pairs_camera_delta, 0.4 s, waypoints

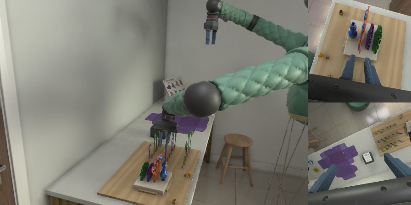R 341 -364 1454, -3 96 27, -49 22 -84, 110. L 46 214 1205, -18 95 -25, -95 -11 29, 22. Camera 688, 3 -96 -26

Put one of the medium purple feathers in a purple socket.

R: position x=+0 y=+0 z=-1 rotation rx=+0.0 ry=+0.0 rz=+0.1 | L: position x=+11 y=-19 z=+39 rotation rx=+14.7 ry=+1.8 rz=-4.9
